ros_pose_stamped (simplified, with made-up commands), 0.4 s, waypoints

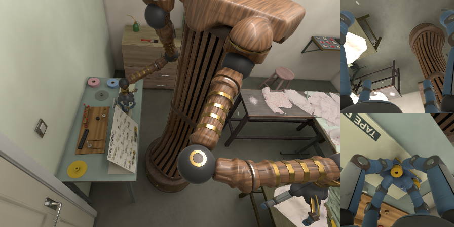R 196 -455 53, 0 0 -100, 70 71 0, 34, tips 0 -27 179, 27 0 179, 0 27 179, -27 0 178. L 218 690 601, 0 0 -100, 94 -34 0, 195, tips 0 110 179, 110 0 179, 0 -110 179, -110 0 179. Base. Camera 734 451 1339, -48 -38 -79, -71 70 10
right_pose: {position: {x: 0.1963, y: -0.4550, z: 0.0529}, orientation: {x: 0.381, y: 0.925, z: 0.000, w: 0.001}}
right_gripper: {position: 0.0340}
right_thumb: {thumb_x: 0.0000, thumb_y: -0.0268, thumb_z: 0.1786}
right_index: {index_x: 0.0268, index_y: 0.0000, index_z: 0.1787}
right_middle: {middle_x: 0.0004, middle_y: 0.0268, middle_z: 0.1791}
right_ring: {ring_x: -0.0267, ring_y: 0.0003, ring_z: 0.1783}
left_pose: {position: {x: 0.2180, y: 0.6904, z: 0.6013}, orientation: {x: 0.819, y: 0.574, z: 0.000, w: 0.000}}
left_gripper: {position: 0.1954}
left_thumb: {thumb_x: 0.0000, thumb_y: 0.1097, thumb_z: 0.1788}
left_index: {index_x: 0.1098, index_y: 0.0000, index_z: 0.1788}
left_middle: {middle_x: 0.0000, middle_y: -0.1098, middle_z: 0.1788}
left_ring: {ring_x: -0.1098, ring_y: 0.0000, ring_z: 0.1788}
base: {forward: 0.0000, left: 0.0000, turn_left: 0.000}

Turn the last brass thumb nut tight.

right_pose: {position: {x: 0.1968, y: -0.4558, z: 0.0465}, orientation: {x: 0.381, y: 0.925, z: -0.001, w: 0.001}}
right_thumb: {thumb_x: 0.0000, thumb_y: -0.0262, thumb_z: 0.1784}
right_index: {index_x: 0.0265, index_y: 0.0000, index_z: 0.1786}
right_middle: {middle_x: 0.0003, middle_y: 0.0266, middle_z: 0.1792}
right_ring: {ring_x: -0.0271, ring_y: 0.0002, ring_z: 0.1784}
left_pose: {position: {x: 0.2184, y: 0.6910, z: 0.6010}, orientation: {x: 0.819, y: 0.574, z: 0.000, w: 0.000}}
